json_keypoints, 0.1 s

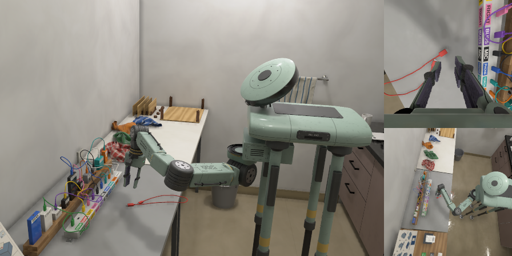R 722 2 930, 14 8 -99, 98 -16 13, 30. Base. Camera 281 1556 1734, 10 -94 -31, -99 -12 4
{"arm": {"points": [704.7, -6.9, 1048.7, 697.0, 6.1, 927.0, 746.4, -1.8, 933.5]}, "base": [0.0, 0.0, 0.000]}

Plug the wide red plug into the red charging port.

{"arm": {"points": [700.1, 7.2, 1045.0, 691.3, 10.5, 922.8, 741.1, 15.2, 929.7]}}
